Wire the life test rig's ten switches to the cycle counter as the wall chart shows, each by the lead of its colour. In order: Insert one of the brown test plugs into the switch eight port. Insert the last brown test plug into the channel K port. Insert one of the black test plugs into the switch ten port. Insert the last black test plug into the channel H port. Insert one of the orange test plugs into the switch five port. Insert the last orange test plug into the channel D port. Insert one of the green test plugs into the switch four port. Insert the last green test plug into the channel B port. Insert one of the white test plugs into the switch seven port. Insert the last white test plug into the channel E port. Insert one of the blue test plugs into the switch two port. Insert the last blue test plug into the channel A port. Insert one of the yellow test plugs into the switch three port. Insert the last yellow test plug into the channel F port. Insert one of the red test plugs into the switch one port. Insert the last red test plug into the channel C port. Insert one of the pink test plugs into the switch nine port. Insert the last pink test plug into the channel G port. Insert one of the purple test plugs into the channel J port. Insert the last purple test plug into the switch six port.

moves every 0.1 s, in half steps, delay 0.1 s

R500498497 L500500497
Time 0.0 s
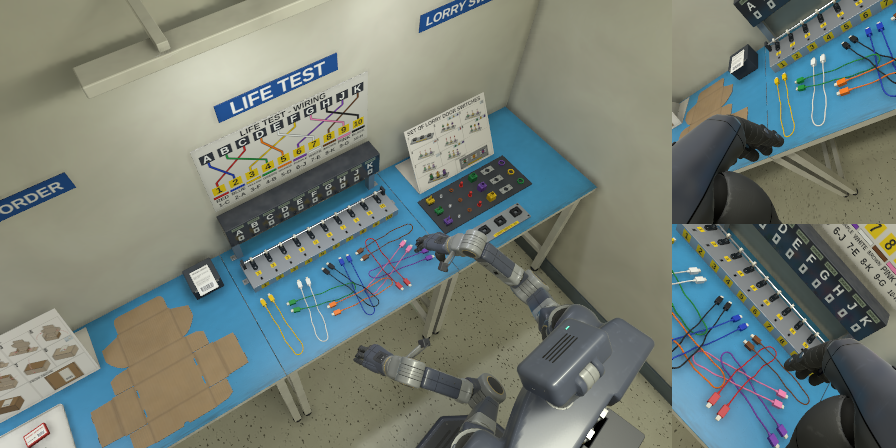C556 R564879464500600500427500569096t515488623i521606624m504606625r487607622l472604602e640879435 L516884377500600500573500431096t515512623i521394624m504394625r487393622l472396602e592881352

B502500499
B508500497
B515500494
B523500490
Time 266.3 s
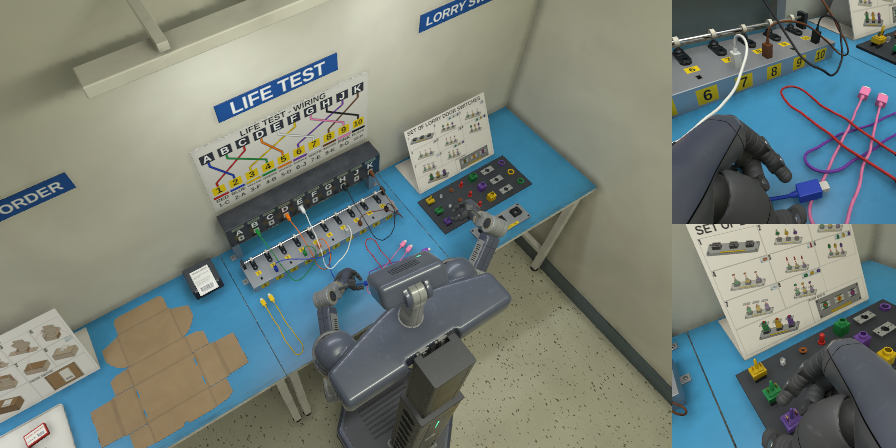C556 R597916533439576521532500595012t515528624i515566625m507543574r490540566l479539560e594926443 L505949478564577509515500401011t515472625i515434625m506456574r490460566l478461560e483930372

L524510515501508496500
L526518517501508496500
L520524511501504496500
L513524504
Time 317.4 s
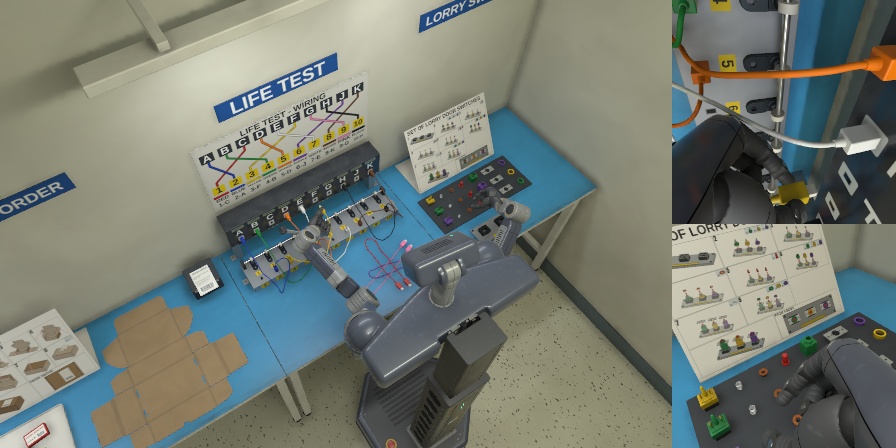C556 R619917547439576521532500595012t515528624i515566625m507543574r490540566l479539560e616926456 L468917542532499595499400499004t515467624i516441625m506455563r490457556l478458551e506909438

L486500517
L492498509
hold
hold
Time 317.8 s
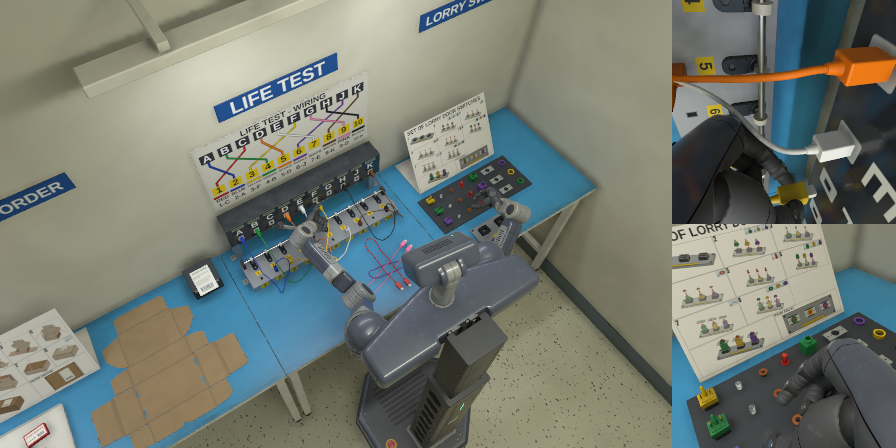C556 R619916547439576521532500595012t515528624i515566625m507543574r490540566l479539560e616926456 L465917545532500595500400500004t515467624i516441626m506455563r490457556l478458551e503905441

hold
L496498501496500499500
L493498507493498499500
L494498509496500499500
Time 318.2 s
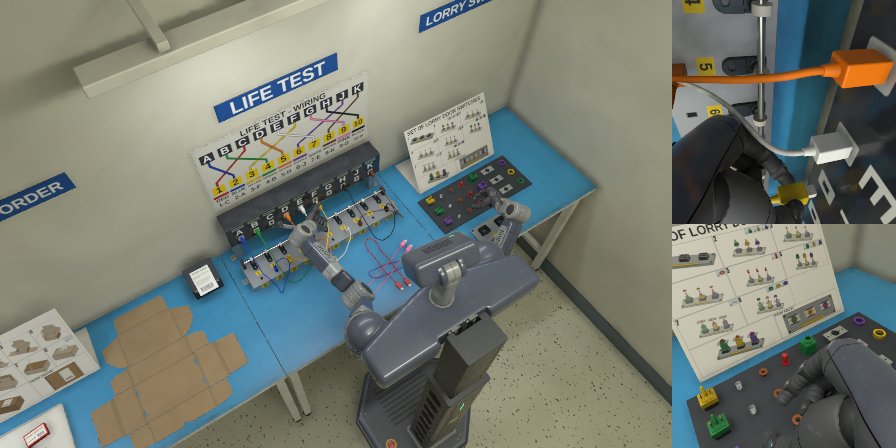C556 R619916547439576521532500595012t515528624i515566625m507543574r490540566l479539560e616926456 L465917546531502595499400502004t515467624i516441626m506455563r490457556l478458551e502904442

L497500506499500499500
hold
hold
hold
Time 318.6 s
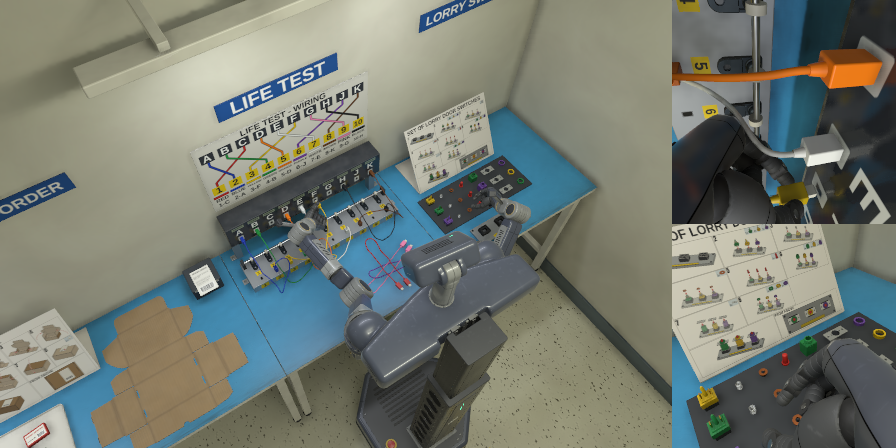C556 R619916547439576521532500595012t515528624i515566625m507543574r490540566l479539560e616926456 L464917548531503595498400504004t515467624i516441626m506455563r490457556l478458551e501902443

hold
L497498500500502500500
L497498503499502499500
L496496504
L494496506499500499500
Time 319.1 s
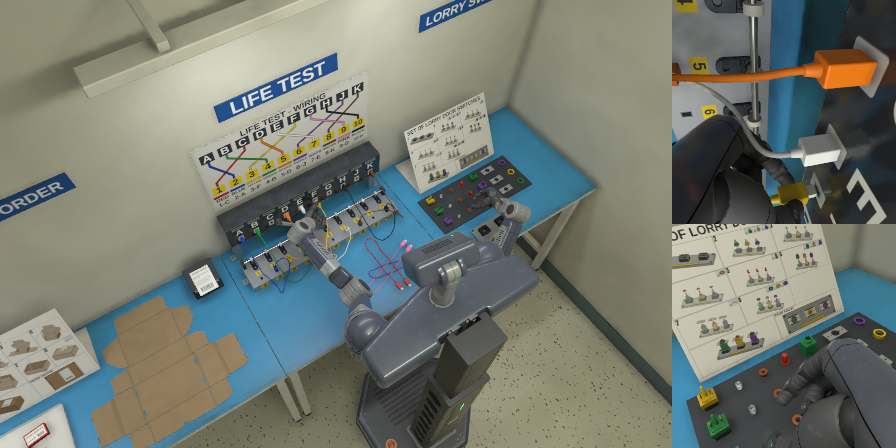C556 R619916547439576521532500595012t515528624i515566625m507543574r490540566l479539560e616926456 L464917548532503595498400504004t515467624i516441626m506455563r490457556l478458551e500901444

L494496503499500499500
hold
hold
L496496504499500499500
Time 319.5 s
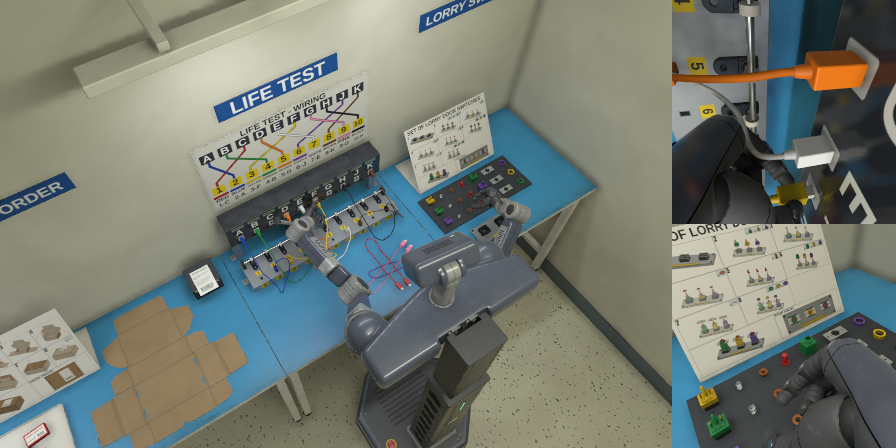C556 R619916547439576521532500595012t515528624i515566625m507543574r490540566l479539560e616926456 L463917549532504595497400505004t514467624i516441626m506455563r490457556l478458551e499900445

L494494506494500497500
L494494506
L496494504
hold
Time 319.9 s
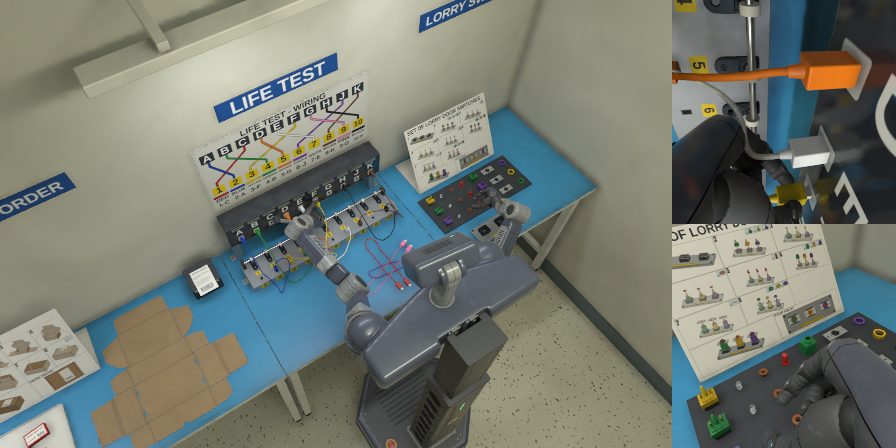C556 R619916547439576521532500595012t515528624i515566625m507543574r490540566l479539560e616926456 L463917549532506594496400508004t513467624i516441626m506455563r490457556l478458551e497898446

hold
hold
L499492507497500497500t504480493i504521491
L500490511490500493500t505470488i506531485r500500501l501501501
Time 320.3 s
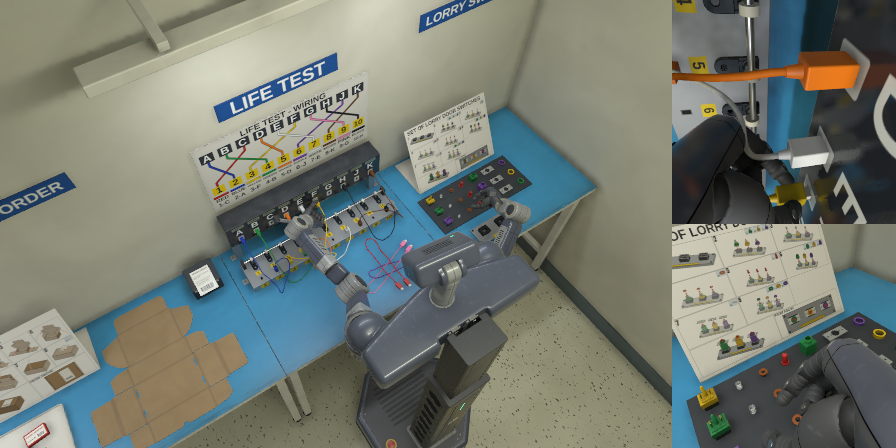C556 R619916547439576521532500595012t515528624i515566625m507543574r490540566l479539560e616926456 L462917550532506594496400508004t513467624i516441626m506455563r490457556l478458551e497898446

L496486516489500492500t506469486i506532483
L490484518490500493500i506533483r500499500
L489482520491498494500t508471487
L490482521494498497500
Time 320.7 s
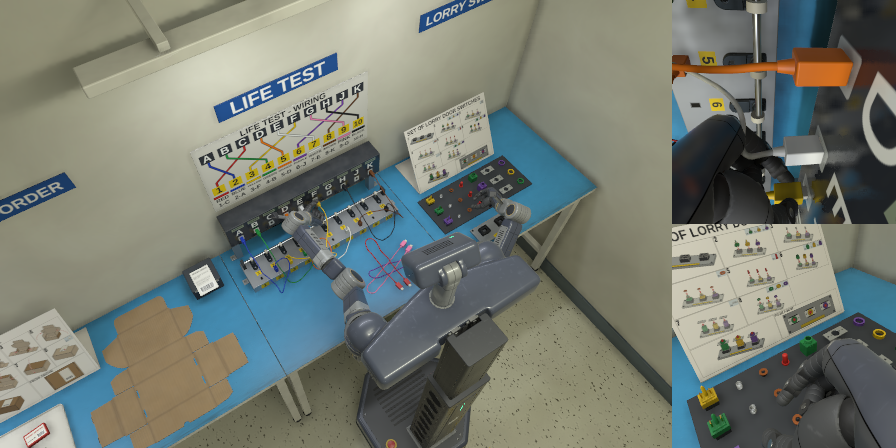C556 R619916546439576521532500595012t515528624i515566625m507543574r490540566l479539560e616926456 L462917551533514593489402519001t510463622i515439626m506455563r490457556l478459551e492891449

L493486518
L496488513
hold
hold
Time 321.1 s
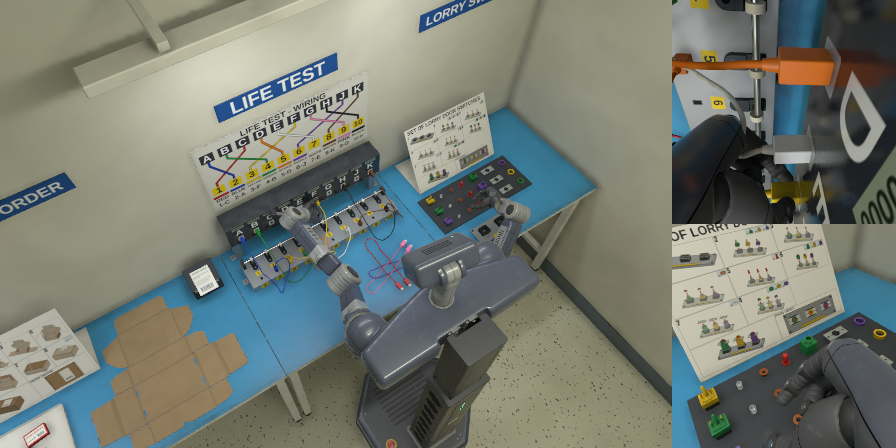C556 R619916547439576521532500595012t515528624i515566625m507543574r490540566l479539560e616926456 L461916552533516593488403521001t509462622i515438626m506455563r490457556l478459551e490889450

L497488514
hold
hold
L500494508514498506500t507479492i505528488
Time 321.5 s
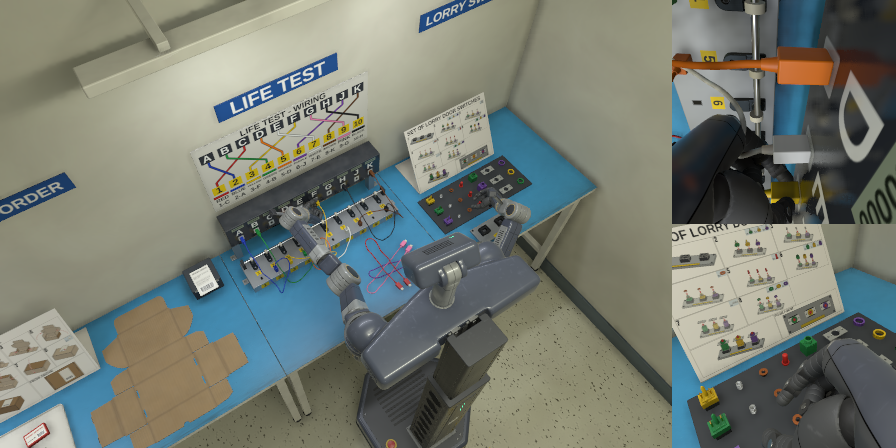C556 R619916546439576521532500595012t515528624i515566625m507543574r490540566l479539560e616926456 L461916552534517593488403521000t509462622i515438626m506455563r490457556l478459551e490888450

L501498501521498510500t503493498i502510497
L501502499523500514500t500501500i500499500
L501506496521500513500t499502500i499498500
L503504494513500507500t499502500i499497500
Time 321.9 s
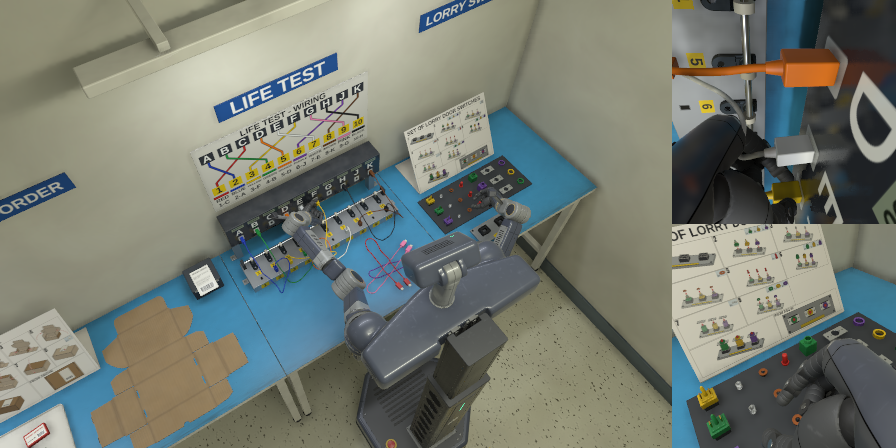C556 R619916547439576521532500595012t515528624i515566625m507543574r490540566l479539560e616926457 L461916552532508594495401510003t509464622i516437626m506455563r490457556l478459551e495895448

Lt499502499i499496499
L501500496t503504500m500502503r500502503l500501502
Lt505506501i500499499m500502505r500501503l500502506
Lt506506502m500501507r500502506
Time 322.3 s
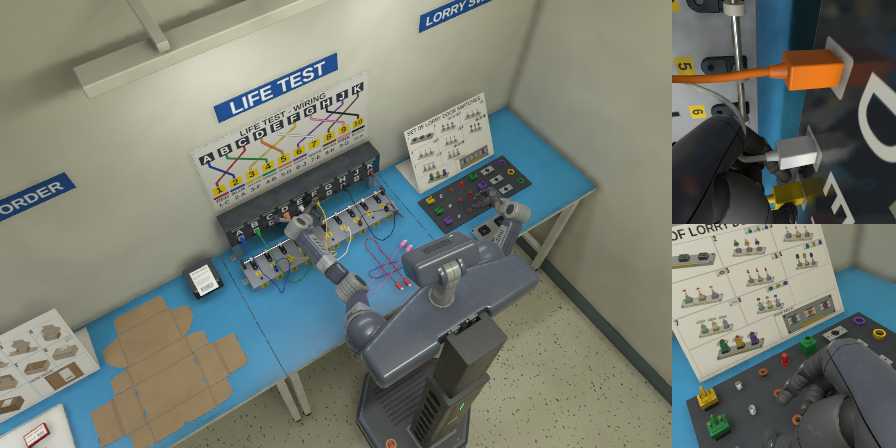C556 R619916547439576521532500595012t515528624i515566625m507543574r490540566l479539560e616926456 L462917551532504595498400505009t509468622i515433626m506456563r490457557l478459552e497898446

Lt503502501m500500504r500501503l500501503
L499498496t502500501i500501500r500500502l501500502
L493498485m500500502r500500502l501500502
L490498470r500500503
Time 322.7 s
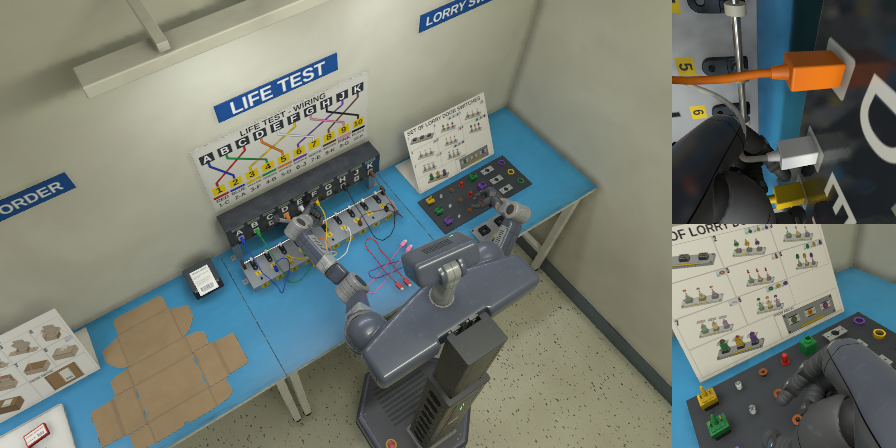C556 R619916547439576521532500595012t515528624i515566625m507543574r490540566l479539560e616926456 L462917551532503595498400504013t514473624i515433625m506457569r490459562l478461557e497898446

L494496452m500500502r500500502l500500502
L504494433m500500502r500500502
L522492418503504503500m500500502
L539490409504512507500m500500502
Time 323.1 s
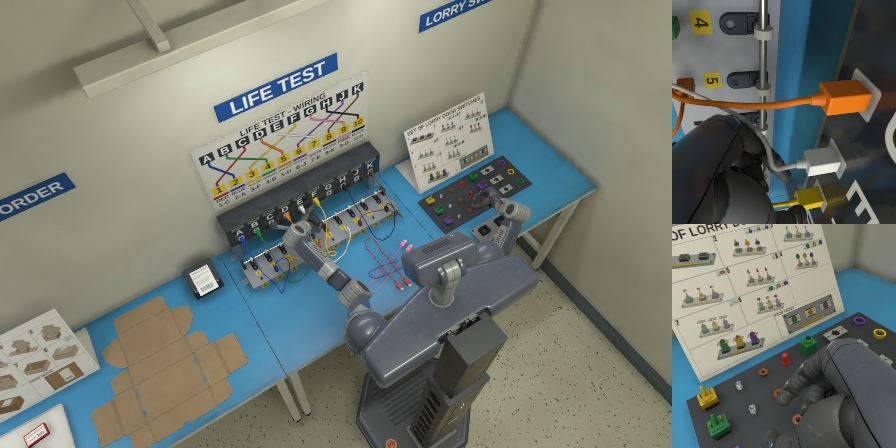C556 R619916547439576521532500595012t515528624i515566625m507543574r490540566l479539560e616926456 L460916541532504595498400505012t515472624i515434625m506457571r490459564l478461560e500904442

L546494416509526517500m500499502r500501501
L545498432513540524500
L542502446516546530500
L539504454516546532500
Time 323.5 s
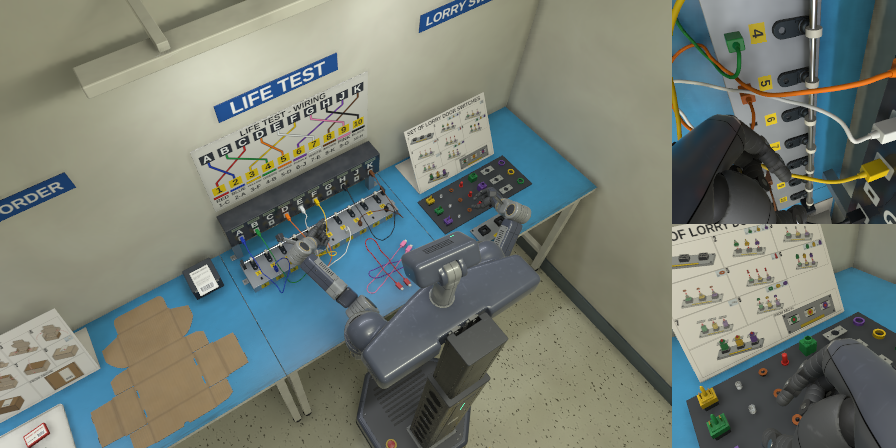C556 R620916547439576521532500595012t515528624i515566625m507543574r490540566l479539560e616926456 L470915523548503588510401498012t515472624i515434625m507457574r490460566l478461560e505915431

L539504463517544534500
L541504467520544534500
L541506470522542532500
L538506473523540534500
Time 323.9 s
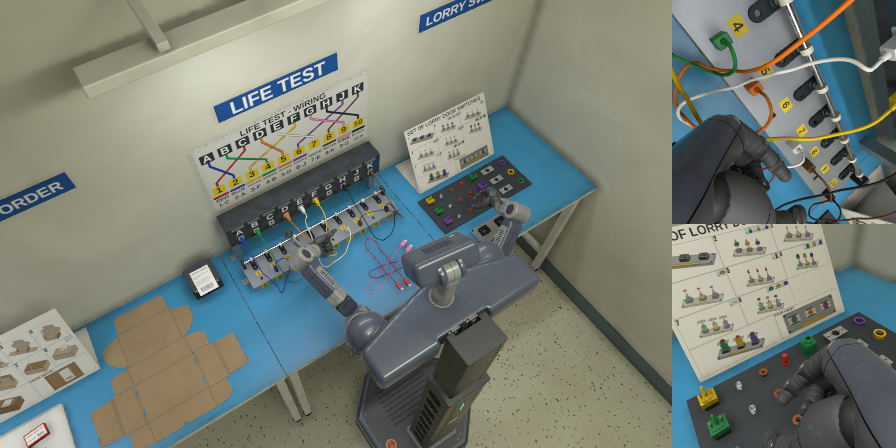C556 R619916547439576521532500595012t515528624i515566625m507543574r490540566l479539560e616926456 L480917514574508567531408478012t515472624i515434625m507457574r490460566l478461560e505919425

L538506473526538534500
L537506474527538532500
L538506476529538531500
L539504477530538529500
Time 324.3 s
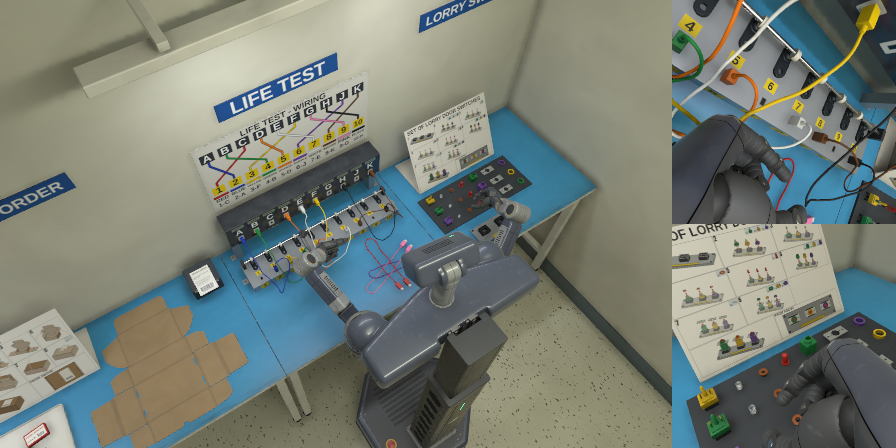C556 R619916547439576521532500595012t515528624i515566625m507543574r490540566l479539560e616926456 L490919508587519545542424450012t515472624i515434625m507457574r490460566l478461560e505922418

L541506476531538528500
L539506477534538525500
L541506478534540522500
L541508478533542521500
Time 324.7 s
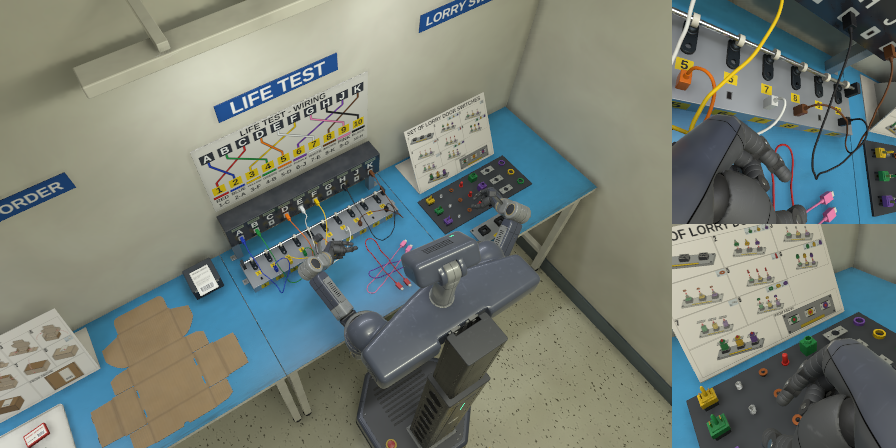C556 R619916547439576521532500595012t515528624i515566625m507543574r490540566l479539560e616926456 L499921502592530525537449422012t515472624i515434625m507457574r490460566l478461560e506925413

L541508478531544519500
L541508478531544517500
L541508478530546515500
L542508477528546514500
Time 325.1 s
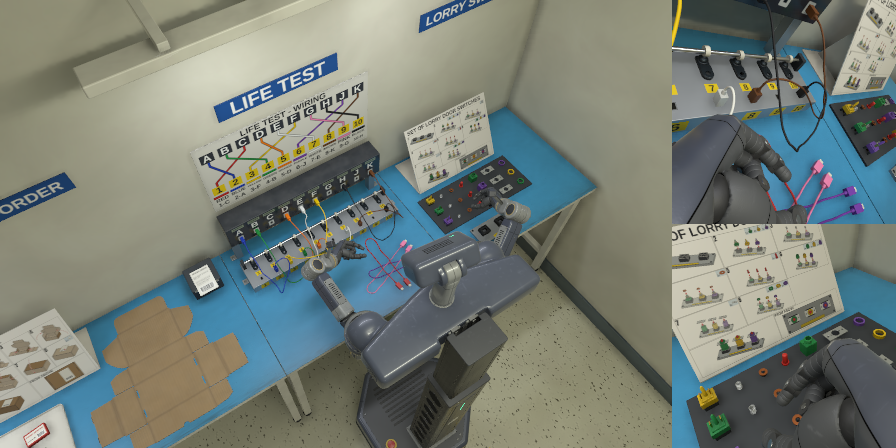C556 R619916547439576521532500595012t515528624i515566625m507543574r490540566l479539560e616926456 L508923497592540502513475404012t515472624i515434625m507457574r490460566l478461560e506926411

L544508478527548515500
L546510478524550515500
L546512478521550515500
L548514477520550517500
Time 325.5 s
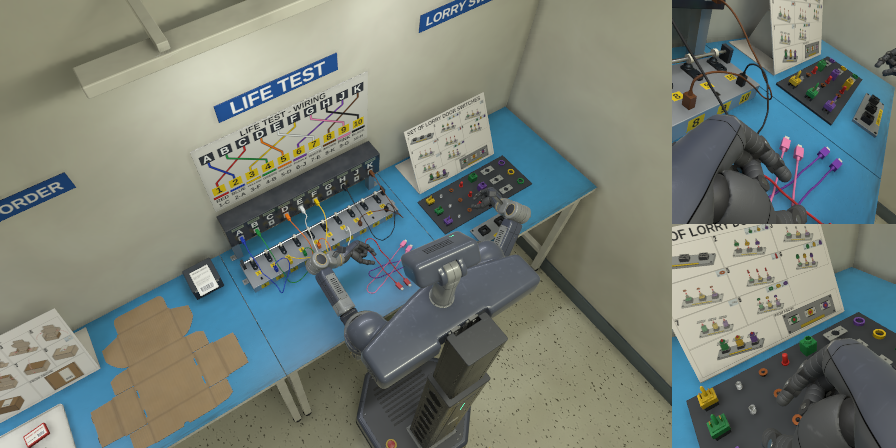C556 R619916547439576521532500595012t515528624i515566625m507543574r490540566l479539560e616926456 L518926491582552479478495403012t515472624i515434625m507457574r490460566l478461560e504924414

L551516474519550518500
L555522473517550520500
L553536474516550521500
L549548475514546520500
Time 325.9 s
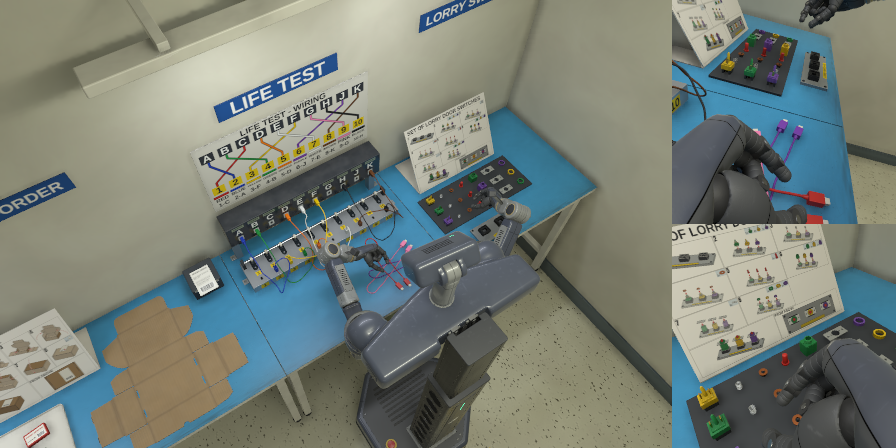C556 R619916547439576521532500595012t515528624i515566625m507543574r490540566l479539560e616926456 L529931485561567459442502418012t515472624i515434625m507457574r490460566l478461560e504923418

L532558484509532514500
L514560491504516507500
L504548496503504503500
L501534496
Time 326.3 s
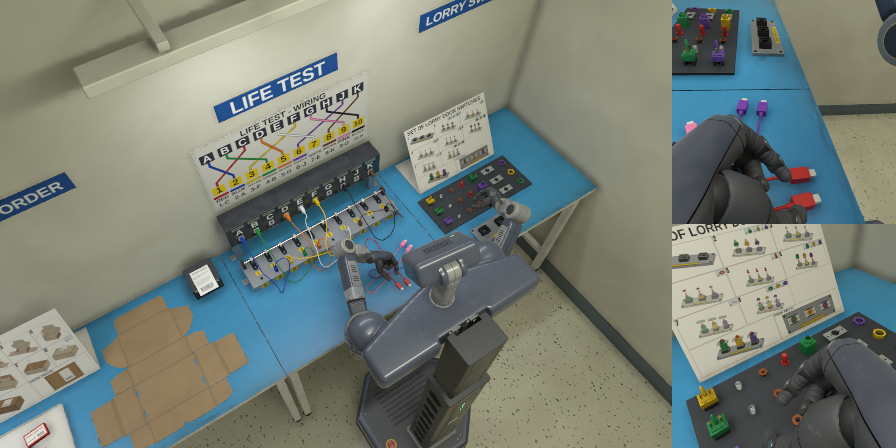C556 R619916547439576521532500595012t515528624i515566625m507543574r490540566l479539560e616926456 L536945482541576450423500436012t515472624i515434625m507457574r490460566l478461560e505923418

L499518496
hold
hold
hold
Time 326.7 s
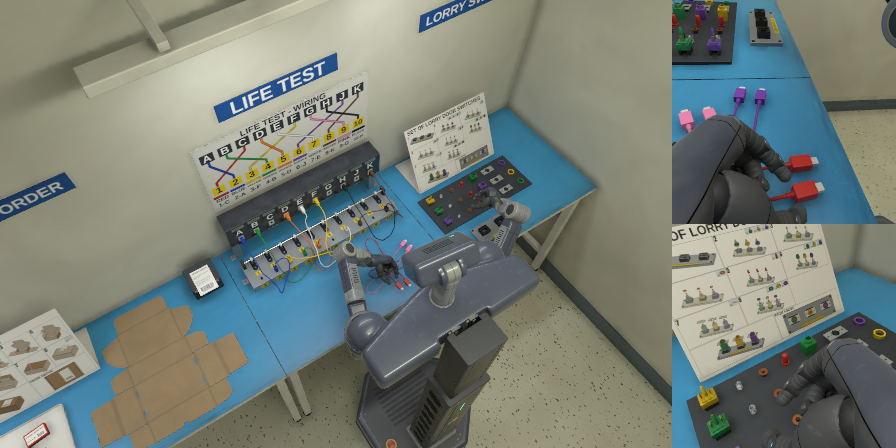C556 R619916547439576521532500595012t515528624i515566625m507543574r490540566l479539560e616926456 L536948482541577451423500436012t515472624i515434625m507457574r490460566l478461560e505923418

L514504494
L528510488
L528518488
L520524491
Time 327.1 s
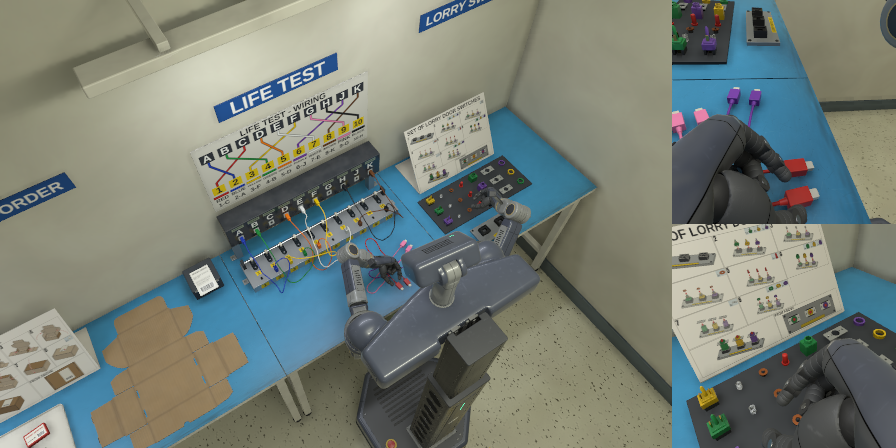C556 R619916547439576521532500595012t515528624i515566625m507543574r490540566l479539560e616926456 L539950480541577451423500436012t515472624i515434625m507457574r490460566l478461560e506924416

L510524493
L503520497
L500516497
L500510497
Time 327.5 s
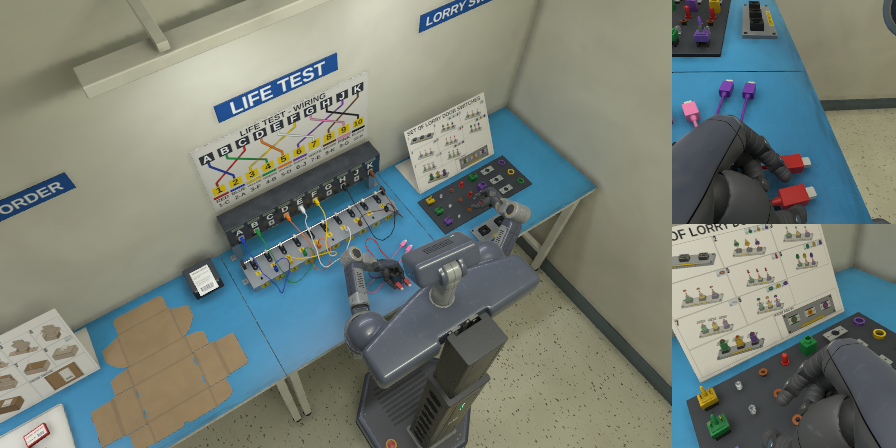C556 R619916547439576521532500595012t515528624i515566625m507543574r490540566l479539560e616926456 L542955480542576451423500436012t515472624i515434625m507457574r490460566l478461560e507924414

L500506497
L499500499
hold
hold
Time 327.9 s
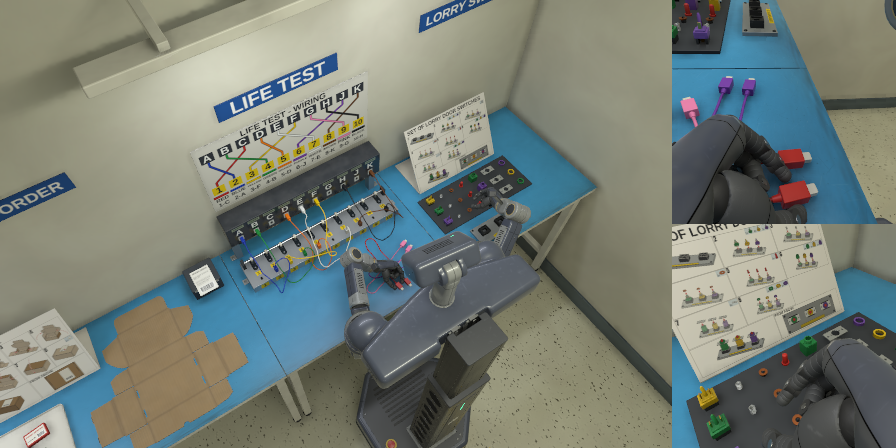C556 R619916547439576521532500595012t515528624i515566625m507543574r490540566l479539560e616926456 L542956480542576451423500436012t515472624i515434625m507457574r490460566l478461560e507924414

Lt500496500i500504500
Lt500495500i500505500
Lt500495500
Lt500495500i501505500
Lt499500500
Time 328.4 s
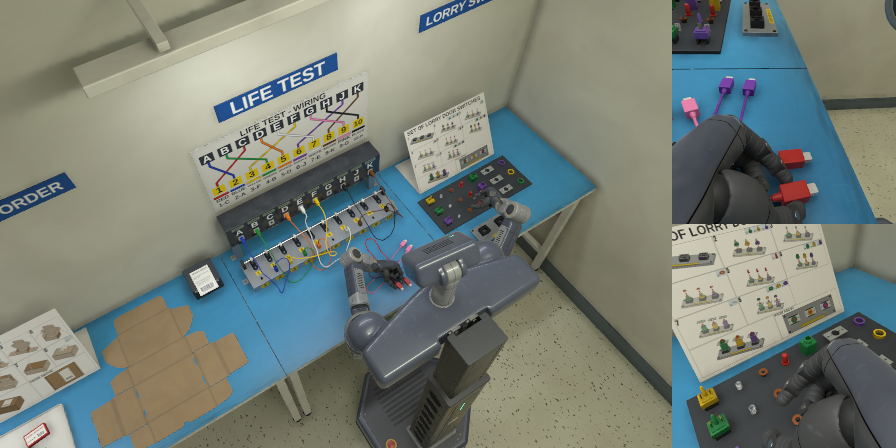C556 R619916547439576521532500595012t515528624i515566625m507543574r490540566l479539560e616926456 L542956480542577451424500436006t515468625i515438626m507457574r490460566l478461560e507924414

Lt500494498i501506498l501500499
Lt501488496i502512496m500500497r500500497l501500497
Lt502481494i502516494
Lt502483494m500500497r500500497
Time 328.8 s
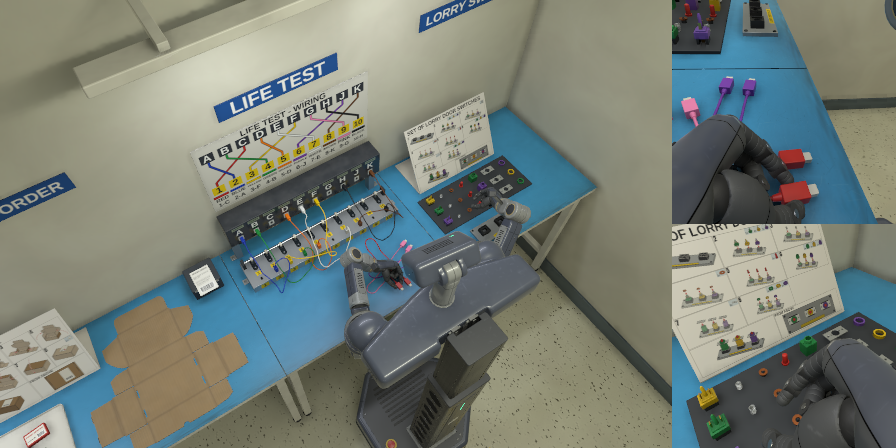C556 R619916547439576521532500595012t515528624i515566625m507543574r490540566l479539560e616926456 L542956480542577451424500436004t515467624i516440625m507456573r490460565l479461559e507924414

Lt502482494i503516494m500500497r500500497l501500497
Lt502483494m500500497
Lm500500497r500500497
Lm500500497r500500497l500500498
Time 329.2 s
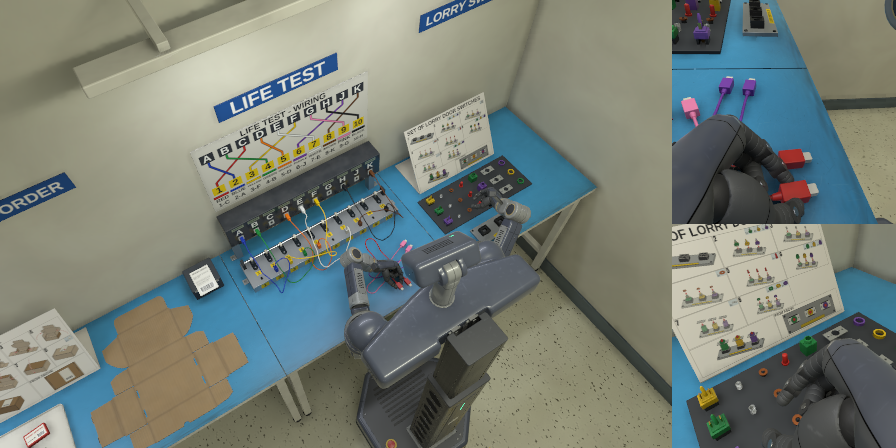C556 R619916547439576521532500595012t515528624i515566625m507543574r490540566l479539560e616926456 L542956480542577451424500436003t515466624i516440625m507456569r490460561l479461555e507924414

L500496497
L500482497m500500497r500499497l500499498
L500464497
L496440496m500500497l500499499e507496513
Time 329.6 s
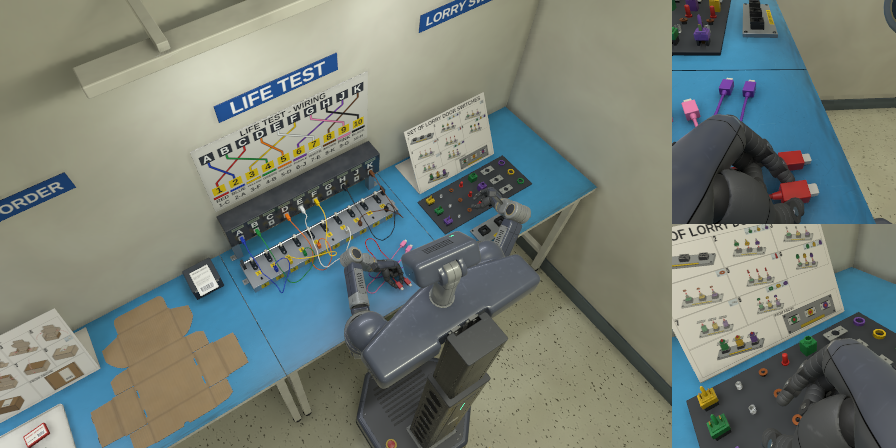C556 R619916547439576521532500595012t515528624i515566625m507543574r490540566l479539560e616926456 L542955480542577451424500436003t515466624i517440625m507456566r490460558l479460553e507924414

L490418493
L480400489m500499498r499499499l500499499
L467390488500496500500
L456388482500486500500
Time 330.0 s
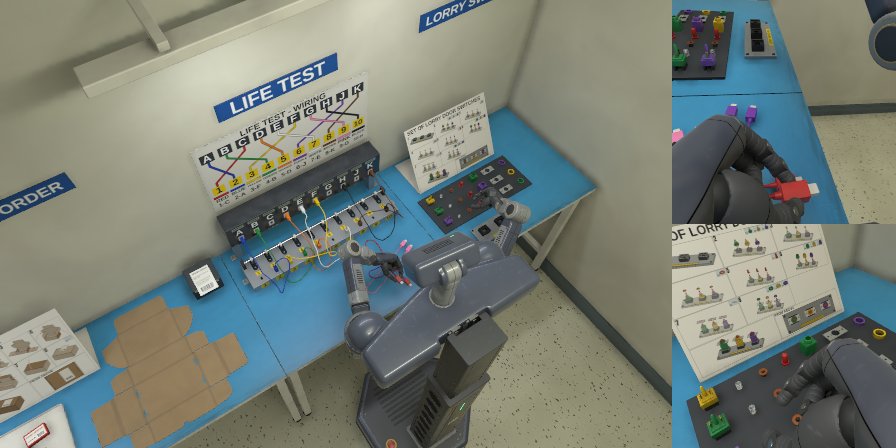C556 R619916547439576521532500595012t515528624i515566625m507543574r490540566l479539560e616926456 L539938479542577451424500435003t515466624i517440625m507456563r490459557l479459552e507923417

L449388478499478499500t503484495r500498499l500499499e466492512
L442392474499470499500e438494503
L435398470499464499500e424492495
L428404468499460499500e419488491
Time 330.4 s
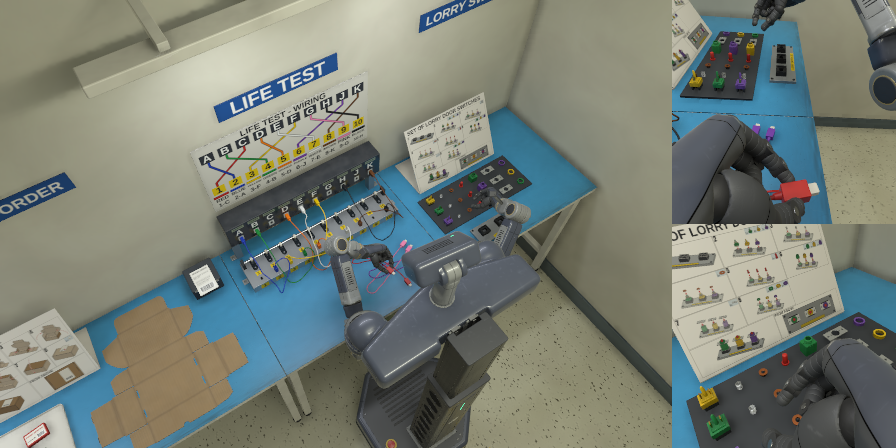C556 R619916547439576521532500595012t515528624i515566625m507543574r490540566l479539560e616926456 L528913475549577459436500423004t516466624i517440625m507455563r490457556l478458551e500922419

L422408468499456499500e418482490
L416414465499452499500e416480485
L413418463499450499500e415474481
L410422460499448499500e415468475
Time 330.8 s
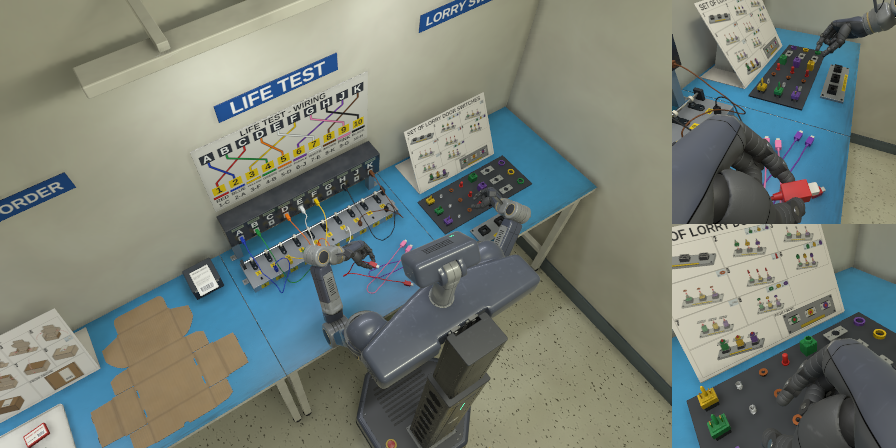C556 R619917547439576521532500595012t515528624i515566625m507543574r490540566l479539560e616926456 L509890468561577481470501404004t516466624i517440625m507455563r490457556l478458551e477917415

L408424460499444499500e413462468
L406428461499442499500e415456461
L406432461500440500500e412448444
L406436461500440500500e410440423
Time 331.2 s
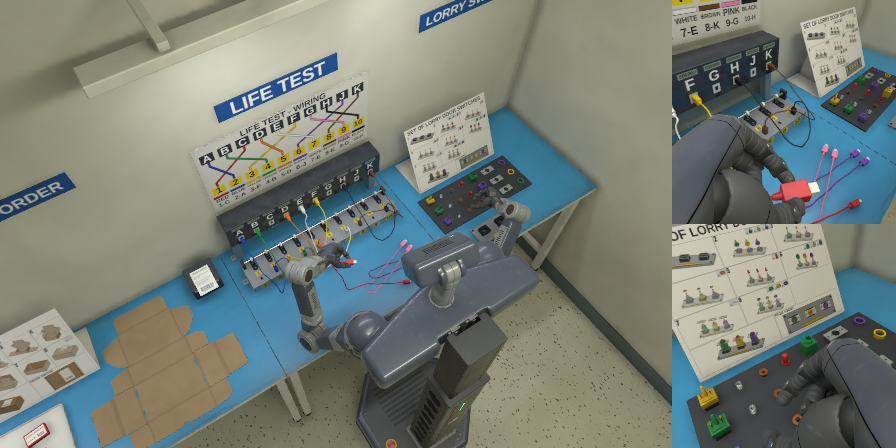C556 R619916547439576521532500595012t515528624i515566625m507543574r490540566l479539560e616926456 L491875462564576506509500400004t516466624i517440625m507455563r490457556l478458551e462910409

L406438461500440500500e417432405
L408442463500440500500e431424390
L408446466500440500500e445420382
L408450468501438499500e463414377
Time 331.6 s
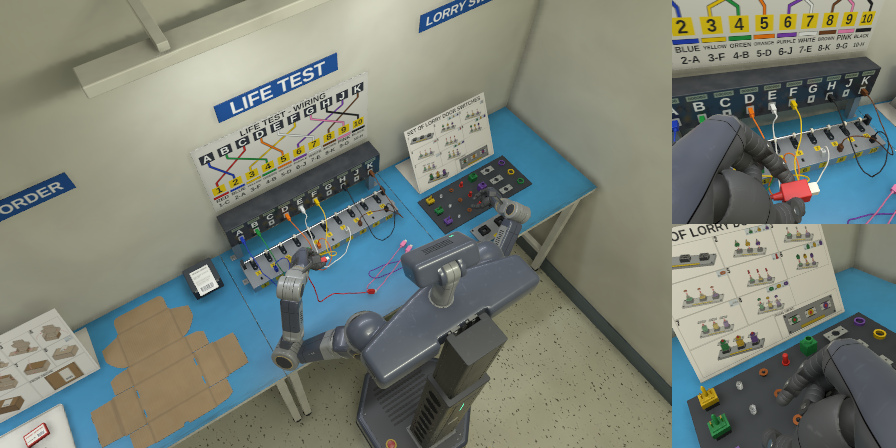C556 R619916547439576521532500595012t515528624i515566625m507543574r490540566l479539560e616926456 L469862455554577534553500415004t516466624i517440625m507455563r490457556l478458551e444895389

L406454470499440501500e479406379
L402460474492456511500e488406412
L401464481482476521500e487420462
L399476491471494530500e486424494
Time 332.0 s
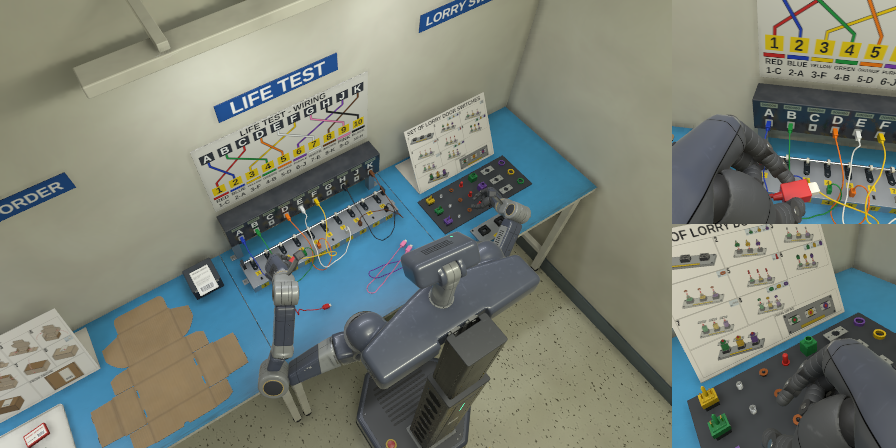C556 R619916547439576521532500595012t515528624i515566625m507543574r490540566l479539560e616926456 L447852450533579551583501444004t516466624i517440625m507455563r490457556l478458551e438875364

L400492500462508539500e489428503
L410520515458514543500
L424548532457516544500
L451574550457516541500
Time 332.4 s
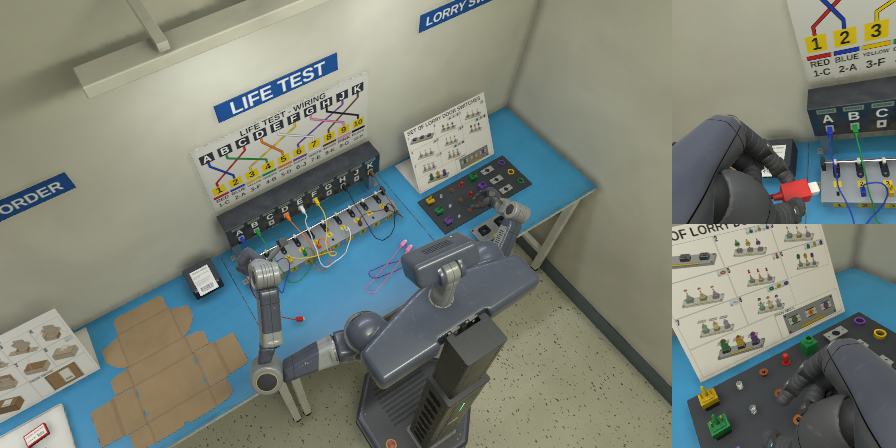C556 R619916547439576521532500595012t515528624i515566625m507543574r490540566l479539560e616926457 L424851449510596527581508441004t516466624i517440625m507455563r490457556l478458551e435860365

L478594562458516543500
L499604566459516541500e491496552
Re501500499 L512608568461514540500e491494564
L519610566462514539500
